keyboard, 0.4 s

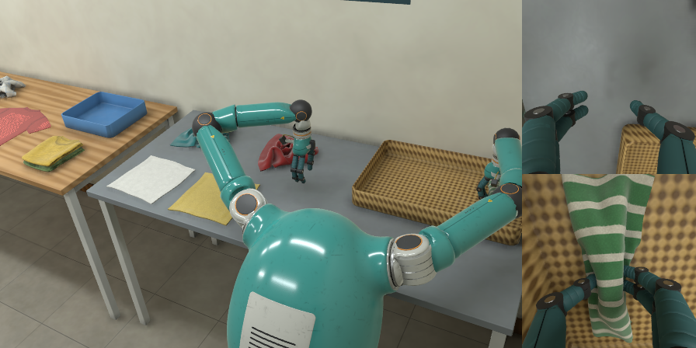R 667 1123 1386, 0 100 2, -86 -1 50, 29, tips 0 -23 145, 12 23 146, -12 23 146. L 51 1014 1475, 1 100 0, 49 0 87, 59, tips 0 39 146, 12 -38 147, -12 -37 147. Base. Camera 1153, -5 56 82, 100 10 0

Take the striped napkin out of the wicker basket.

R> r6 x15
